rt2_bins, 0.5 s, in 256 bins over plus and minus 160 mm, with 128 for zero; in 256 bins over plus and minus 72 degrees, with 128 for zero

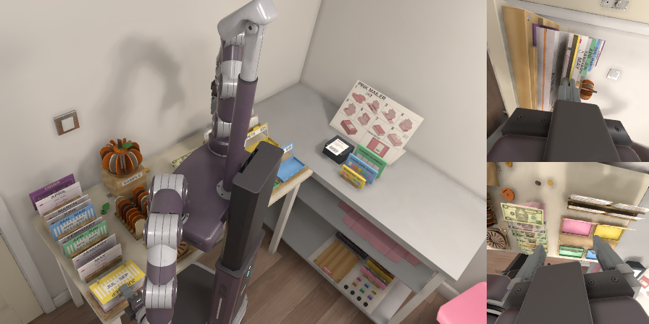R 205 -421 371, 0 0 -100, 1 -100 0, 94. L 132 359 91, 93 -32 -20, 19 -7 98, 2. Base. Camera -369 819 1434, 22 -67 -71, -89 -44 13

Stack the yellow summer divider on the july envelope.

0 128 128 128 128 128 128 0 128 128 123 128 128 128 210 128 128 128
